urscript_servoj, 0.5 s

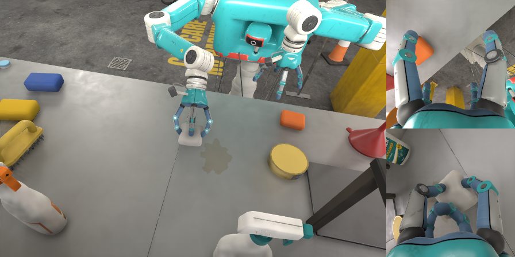R joints 82 45 -62 76 52 -61 -132, 719 -197 61, 74 7 -67, -67 -7 -74, 0, tips 0 -20 123, 33 0 124, 0 -17 79, -33 0 124. L joints 104 31 -66 76 -79 102 -21, 487 47 119, 0 0 -100, 0 -100 0, 126, tips 0 73 123, 73 0 123, 0 -73 123, -73 0 123. Torso joints 353. Camera 1163 -136 595, -65 -8 -76, -19 98 5
servoj([1.4307, 0.7786, -1.0876, 1.3185, 0.9122, -1.0695, -2.3002]) # right
rq_move(255) # right
set_thumb([0.000, -0.020, 0.123]) # right
set_index([0.033, 0.000, 0.124]) # right
set_middle([0.000, -0.017, 0.079]) # right
set_ring([-0.033, 0.000, 0.124]) # right
servoj([1.8128, 0.5475, -1.1574, 1.3309, -1.3738, 1.7771, -0.3723]) # left
rq_move(0) # left
set_thumb([0.000, 0.073, 0.123]) # left
set_index([0.073, 0.000, 0.123]) # left
set_middle([0.000, -0.073, 0.123]) # left
set_ring([-0.073, 0.000, 0.123]) # left
set_torso([0.353])

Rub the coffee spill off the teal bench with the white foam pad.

servoj([1.3237, 1.0352, -1.0646, 1.8387, 0.7918, -1.3443, -1.8946]) # right
rq_move(254) # right
set_index([0.029, 0.000, 0.123]) # right
set_middle([0.000, -0.017, 0.080]) # right
set_ring([-0.029, 0.000, 0.123]) # right
servoj([1.8124, 0.5473, -1.1577, 1.3298, -1.3743, 1.7769, -0.3735]) # left
